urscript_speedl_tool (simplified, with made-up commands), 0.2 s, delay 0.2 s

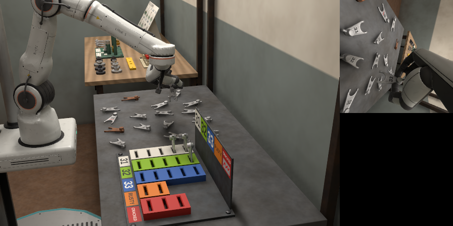R 4 517 1528, 57 60 56, -76 13 64, 7, tips 24 46 154, 26 84 157, 9 64 89, -14 61 79, -31 60 72. Base. Camera 665, -1 38 92, 100 2 0

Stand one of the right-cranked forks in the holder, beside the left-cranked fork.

speedl(in_tool([-0.004, -0.169, -0.136, 0.44, -0.95, 0.03]), a=5)
rq_move(255)
set_thumb([0.000, 0.000, 0.000])
set_index([0.000, 0.000, 0.000])
set_middle([0.000, 0.000, 0.000])
set_ring([0.000, 0.000, 0.000])
set_little([0.000, 0.000, 0.000])
set_base([0.000, 0.000, 0.00])
